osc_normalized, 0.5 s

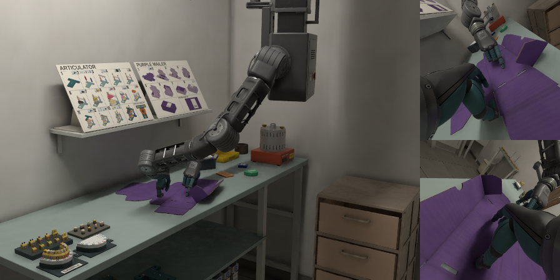R 434 50 14, 18 2 -98, -7 100 0, 69, tips 15 -11 122, 15 103 124, 6 44 74, -10 40 66. L 493 218 42, 2 -14 -99, -2 99 -15, 21, tips 16 -22 106, 17 -72 108, 6 -43 74, -10 -40 66. Base. Camera -300 1972 671, 31 -93 -20, -95 -32 0

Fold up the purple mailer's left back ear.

[0.000, 0.000, 0.000, 0.000, 0.000, 0.000, -0.14, 0.000, 0.000, 0.000, 0.000, 0.000, 0.000, 0.000, 0.000, 0.000, 0.000, 0.000, 0.000, 0.163, 0.084, -0.200, 0.000, 0.000, 0.000, 0.56, 0.000, 0.000, 0.000, 0.000, 0.000, 0.000, 0.000, 0.000, 0.000, 0.000, 0.000, 0.000, 0.000, 0.000, 0.000]
